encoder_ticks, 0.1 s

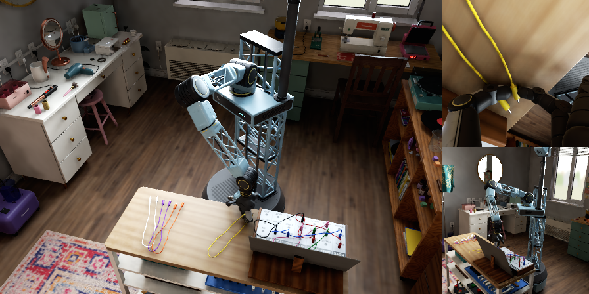R joints -20 71 41 109 100 -41 43, 402 458 5, -2 -5 -100, -30 -95 6, 9, tips 0 -19 158, 30 125 157, 0 14 160, -30 125 157. Torso joints 612. Base. Camera 1189 1318 1410, -46 -62 -63, -80 60 0
1815,2861,2511,3286,3185,1584,2532,9,0,-19,158,30,125,157,0,14,160,-30,125,157,612,0,0,2048

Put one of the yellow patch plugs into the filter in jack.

1815,2861,2511,3286,3186,1583,2531,0,0,-14,155,30,121,160,0,6,156,-30,120,161,612,0,0,2048
